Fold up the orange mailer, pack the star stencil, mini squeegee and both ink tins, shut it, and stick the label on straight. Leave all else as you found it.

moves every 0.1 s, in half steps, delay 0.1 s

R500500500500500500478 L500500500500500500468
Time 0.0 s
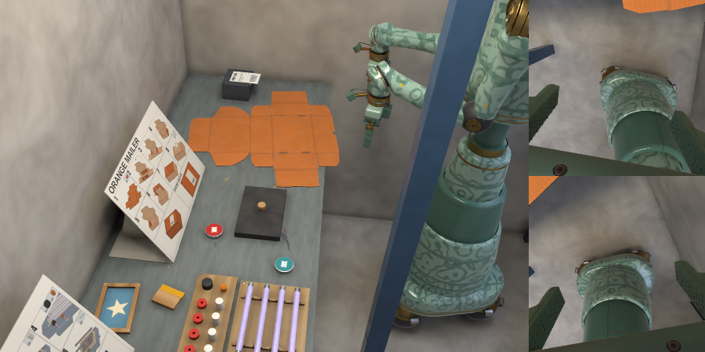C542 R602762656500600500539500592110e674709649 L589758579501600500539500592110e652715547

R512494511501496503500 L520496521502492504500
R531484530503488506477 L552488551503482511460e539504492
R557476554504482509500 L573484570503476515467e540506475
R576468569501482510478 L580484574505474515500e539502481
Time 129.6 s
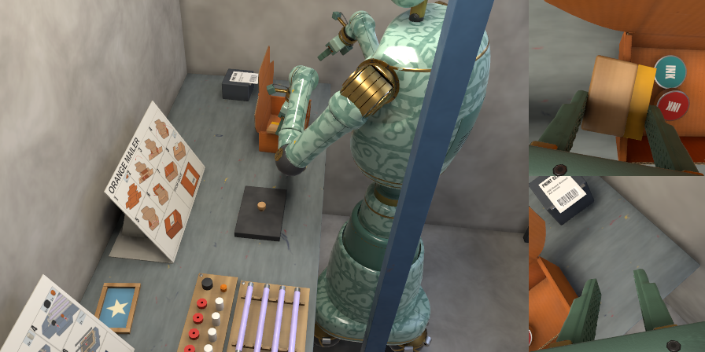C542 R556741680449577539560500580034e616752621 L517767604472595509534501594057e522740532

L521498611503486506500
L520498602503486506500
L517500591504488505500
L513500574504492505500
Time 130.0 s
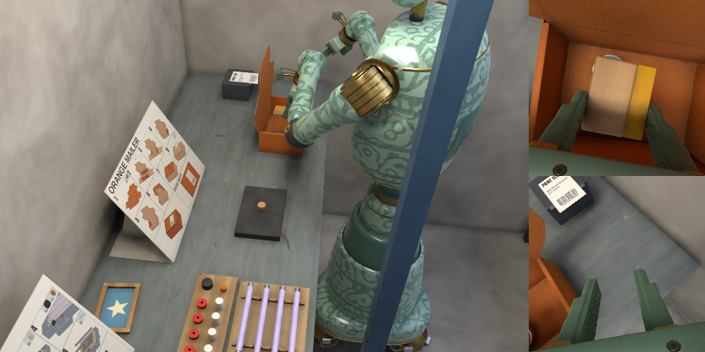C542 R556742680449577539560500580034e616752621 L522767628466594506523502597057e529735556

L508500558503494502500
L503502532
L500502507
L499500497502500501500
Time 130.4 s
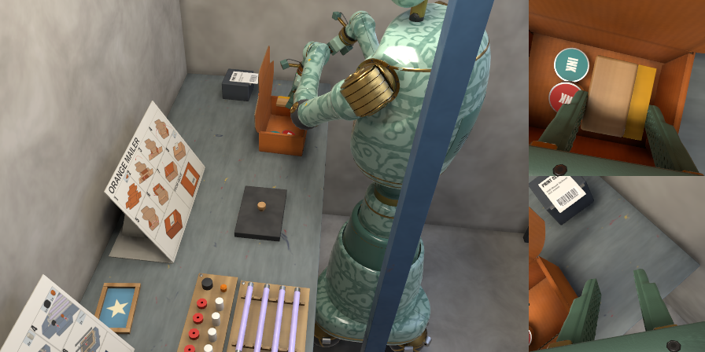C542 R556742680449577539560500580034e616752621 L525767641463593506518501598057e533728567

hold
hold
L496526502498506499500e487498495
L494552503498514499500e481498489
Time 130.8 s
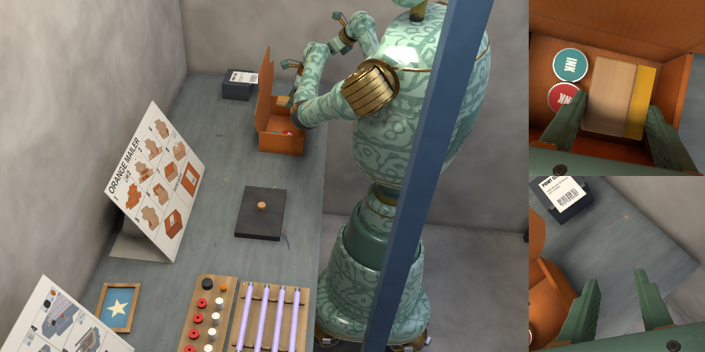C542 R556742680449577539560500580034e616752621 L525768641463593507518500598057e532728567

L494568503501516498500e485504487
L495576501501516498500e492506486
L494580503501518498500e496506491
L494578503501518498500e501506494
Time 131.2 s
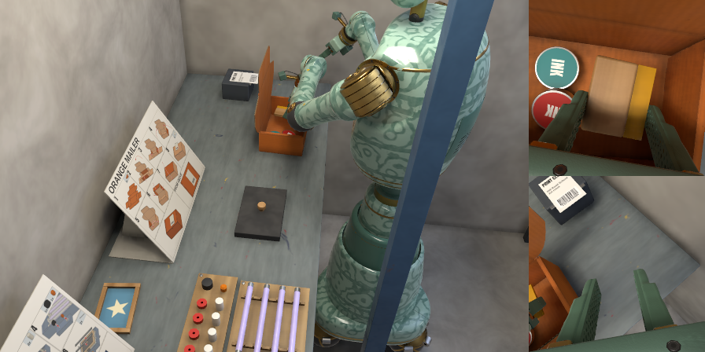C542 R556741680449577539560500580034e616752621 L523783642464593511530501595057e530729565

L496560502500516500500e501504494
L499536502500516500500
L498516499
L498504499501502498513
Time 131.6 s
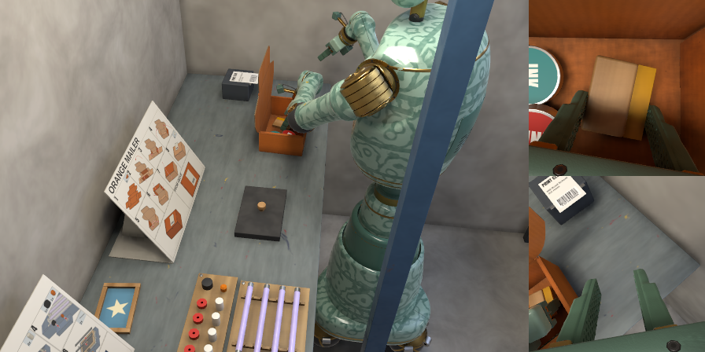C542 R556742680449577539560500580034e616752621 L522794643465593514540501592057e530729564

hold
hold
hold
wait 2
L500480500
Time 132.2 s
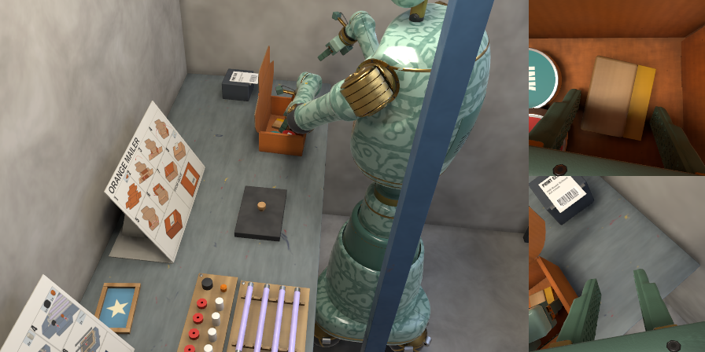C542 R556742680449577539560500580034e616752621 L522795642466593515541500591070e530729564

L501460498
L494454490498500496500
L486458480494500490500
L477482468490500481500
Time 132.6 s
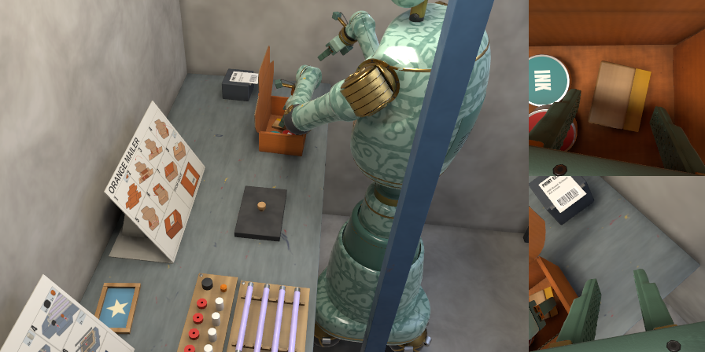C542 R556742680449577539560500580034e616752621 L521785640470594514541500591070e526729562

L471508462489500475500
L481526473493500484500
L497534489
L515522495498500499500
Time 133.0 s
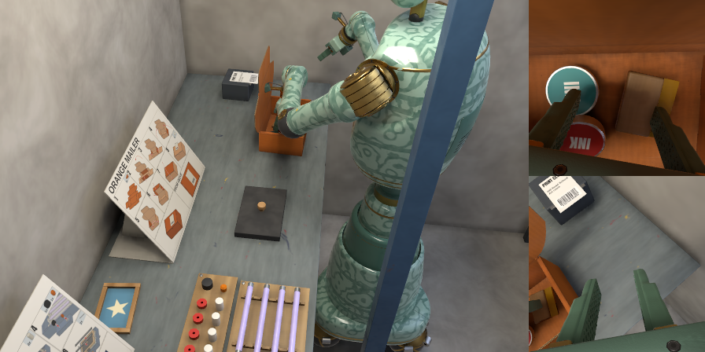C542 R556742680449577539560500580034e616752621 L517789635481598509541500591070e523729558

L524506495
L526500494e502504497
L526494494
L516460488502500501500
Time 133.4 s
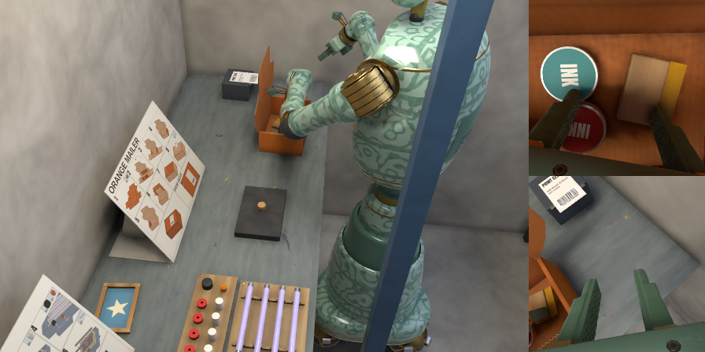C542 R556742680449577539560500580034e616752621 L522790634481598508541500591070e524731558

L506422478501498503500
L494412462502496508500
L489422452503494511500e472500465
L491454467502494508500
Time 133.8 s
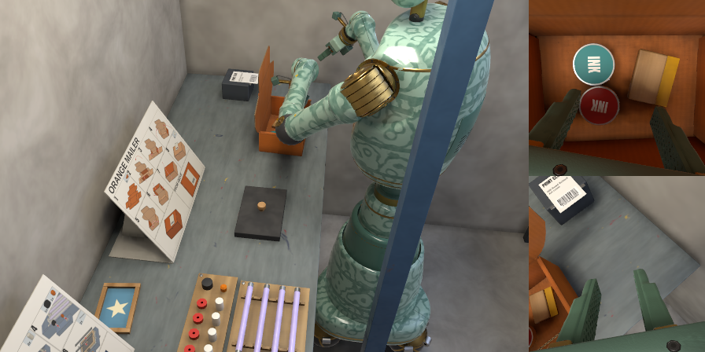C542 R556742680449577538560500580034e616752621 L522775628477597510540500592070e521732553

hold
L500498500
L500498500
hold
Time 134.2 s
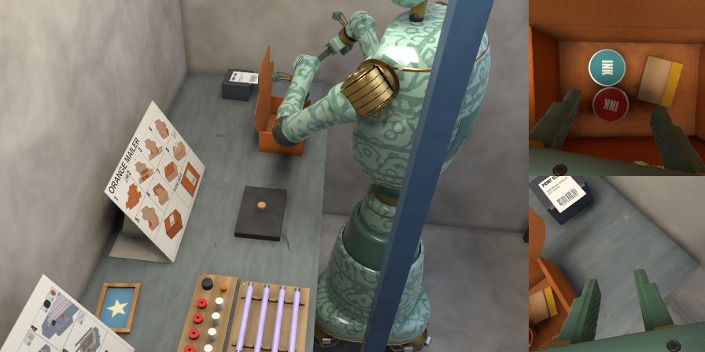C542 R556742680449577539560500580034e616752621 L522771625474596511538500593070e519731550

Le523518500
Le547536499
L502500501500500500500e557538501
Le561534503
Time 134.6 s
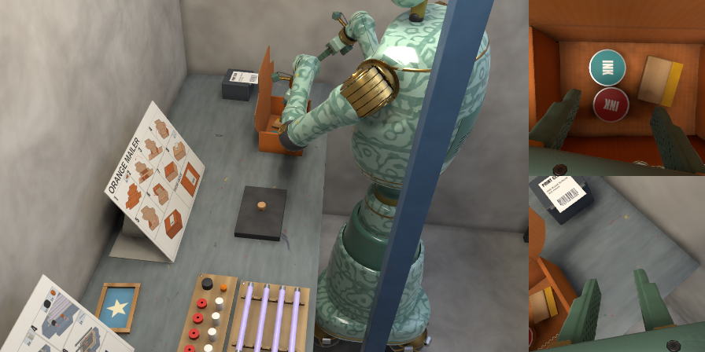C542 R556742680449577539560500580034e616752621 L521771625475596510538500592070e527737550

L501500498e545522503
Le521510500
hold
hold
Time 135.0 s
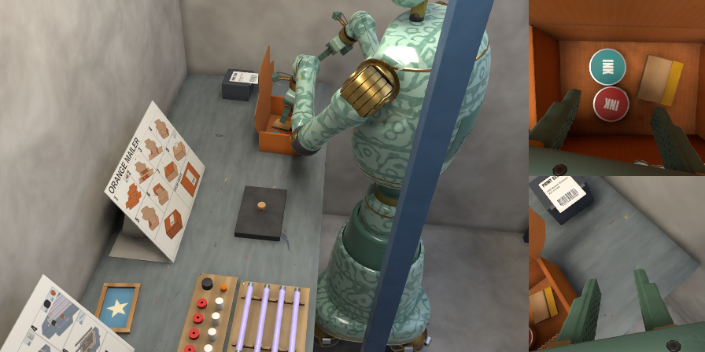C542 R556742680449577539560500580034e616752621 L522771625475596510538500592070e533740550

L493500473499504497500
L487500442499510495500
L479500412497512494500
L474500393493516492500e483520409
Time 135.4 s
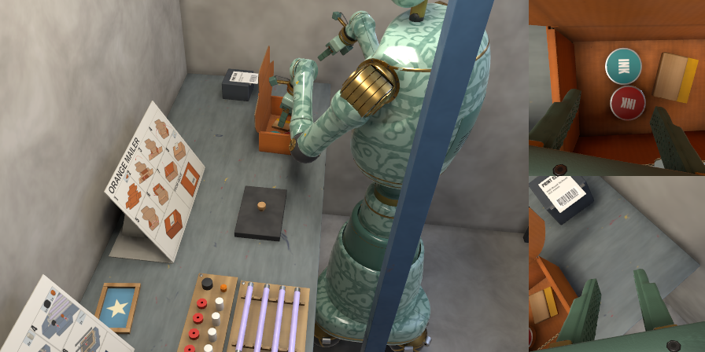C542 R556742680449577538560500580034e616752621 L520771616478597511543499590070e532742545

L474500386493518492500e467506398
L470502384493516492500e435480384
L463506384493514489500e430464381
L454508388492512486500e456466389
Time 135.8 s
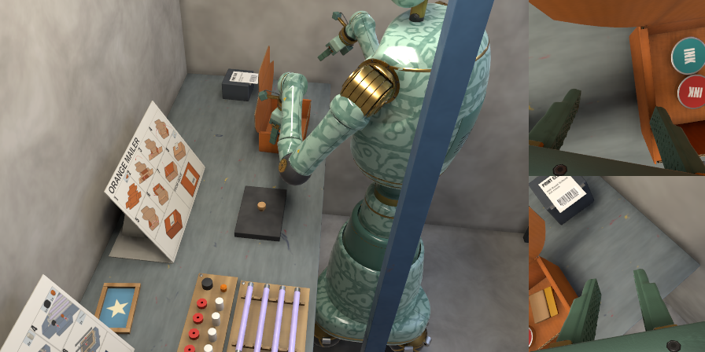C542 R556742680449577538560500580034e616752621 L513771591485598510554500584070e523743522

L441514399490506485500e476470410
L429518406488498484497e484470428
L424518412488494484500e485470443
L421514413488494484496e485470450
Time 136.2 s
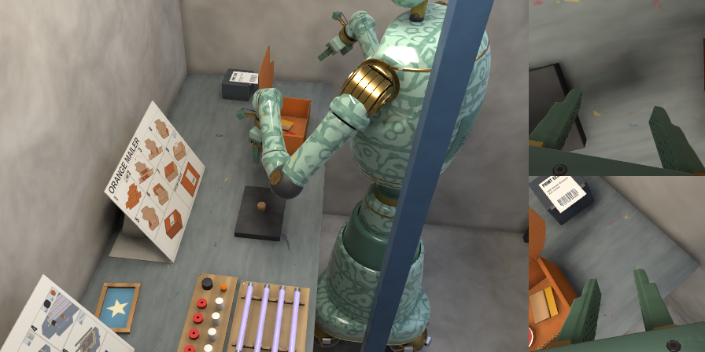C542 R556741680449577539560500580034e616752621 L499774570496600503556500583067e516736501

L426504409492494491500e489470447
L430492404498494496496e497468438
L438482400500494500500e502462432
L443474398499494502497e505458431
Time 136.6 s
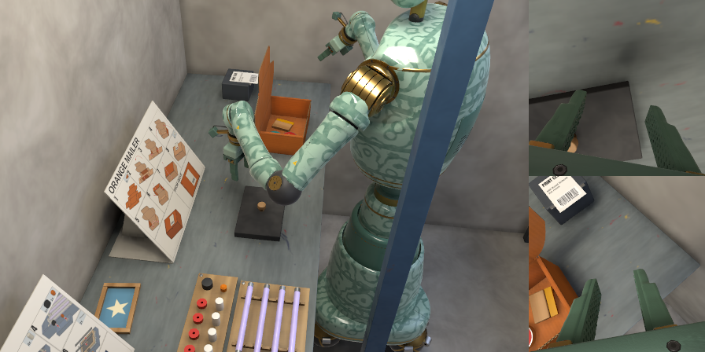C542 R556742680449577538560500580034e616752621 L482774549503600499552499585060e514730488

L448472398500494504500e510458434
L451472398501492503497e515458437
L455472393501492503500e521460440
L461474392501494505497e527464442
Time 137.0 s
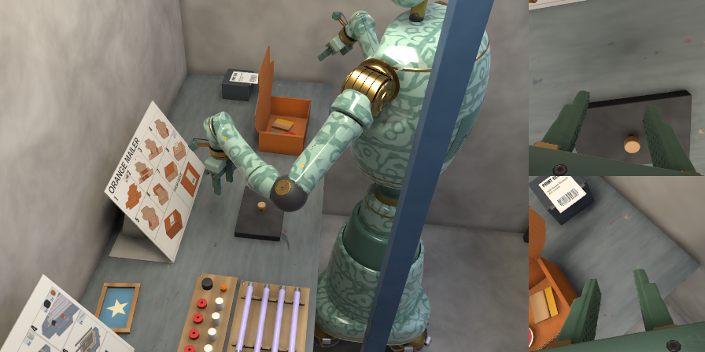C542 R556742680449577539560500580034e616752621 L470767526500600501548499588054e516720473

L466476390500494507500e534472448
L472476389500492507496e540482458
L474478386501492505500e541494468
L474478386501492505497e535502479
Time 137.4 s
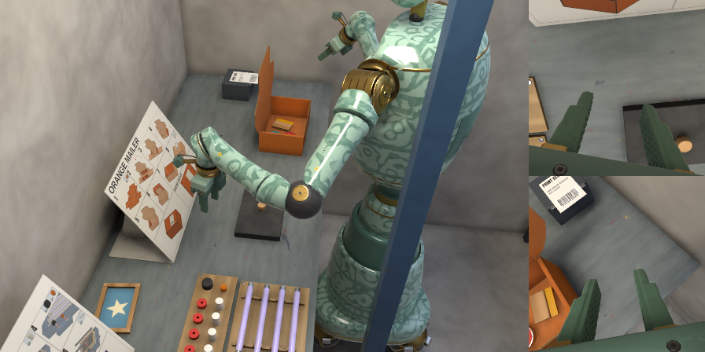C542 R556741680449577539560500580034e616752621 L462762502495600503543500590047e524714462

L470476388501492505500e524502486
L462472393500492507496e511498493
L448466403502484517500e500502500
L432458410504474525497e493504508
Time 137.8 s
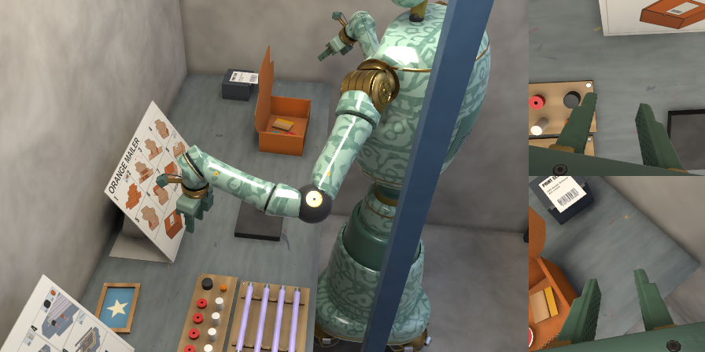C542 R556742680449577539560500580034e616752621 L454755478489599505537500593040e529714458

L422454418504470530500
L417450424503468532500
L421454433504470530500
L428458440503474527500
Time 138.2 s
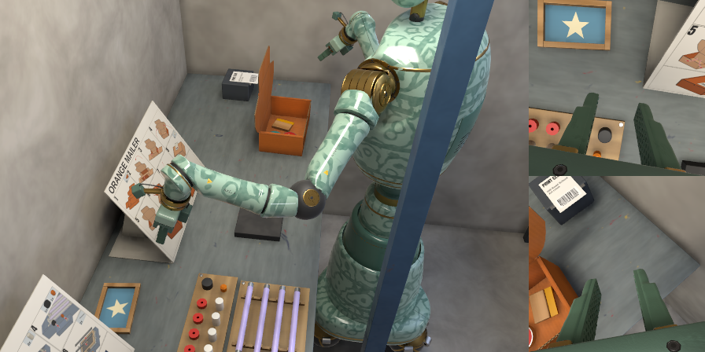C542 R556742680449577539560500580034e616752621 L436745460467594504516501599037e525713460

L441464450502478524500
L455472462502482520500
L474486481500488512500
L491496495
